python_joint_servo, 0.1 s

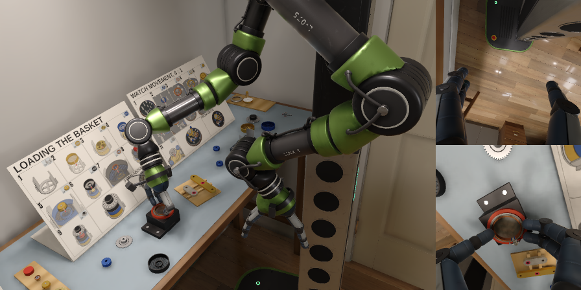R joints -50 19 57 40 -83 77, 328 190 900, 0 0 -100, 83 -56 0, 44, tips 0 -31 129, 12 30 131, -12 30 131. L joints -11 -60 119 9 -97 11, -16 223 934, 2 -1 -100, -100 -4 -2, 126, tips 0 75 145, 12 -74 147, -12 -74 147. Torso joints 844. Base. Camera -200 901 1649, 36 -77 -53, -92 -38 -7
right.servo_j([-0.877, 0.330, 0.995, 0.705, -1.444, 1.338])
right.gripper.move(0.044)
right.move_thumb(0.000, -0.031, 0.129)
right.move_index(0.012, 0.030, 0.131)
right.move_middle(-0.012, 0.030, 0.131)
left.servo_j([-0.189, -1.047, 2.083, 0.151, -1.696, 0.190])
left.gripper.move(0.126)
left.move_thumb(0.000, 0.075, 0.145)
left.move_index(0.012, -0.074, 0.147)
left.move_middle(-0.012, -0.074, 0.147)
torso.move(0.844)
base.move(0.000, 0.000, 0.000)

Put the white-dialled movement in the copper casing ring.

right.servo_j([-0.875, 0.311, 1.052, 0.705, -1.466, 1.354])
right.gripper.move(0.047)
right.move_thumb(0.000, -0.033, 0.129)
right.move_index(0.012, 0.032, 0.131)
right.move_middle(-0.012, 0.032, 0.131)
left.servo_j([-0.187, -1.047, 2.083, 0.150, -1.696, 0.189])
